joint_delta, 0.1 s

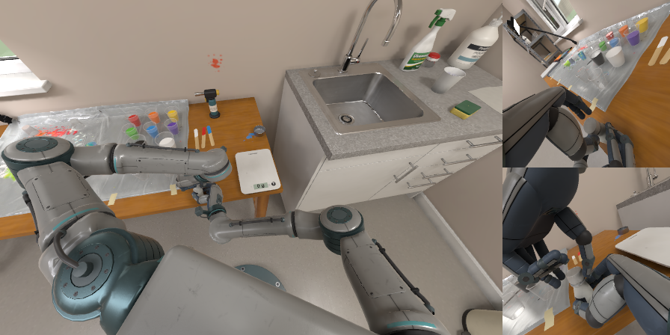R joints 62 -12 60 85 -40 70 -19, 347 343 813, 7 91 -41, 100 -7 4, 27, tips 17 23 121, 17 65 123, 4 65 123, -12 61 119, -27 61 108. L joints 95 77 60 134 3 142 -77, 344 344 861, 0 7 -100, 16 -98 -7, 38, tips 15 -21 121, 24 -73 123, 6 -75 122, -8 -31 77, -17 -31 67. Torso joints 811. Camera 115 25 1456, 52 21 -83, 37 -93 0

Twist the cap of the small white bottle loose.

R496499498495503496503485t501540481i503473491m500486495r500497499l500500500 L500501500499501499499499t500500500i500500500m500500500r500500501l499499503
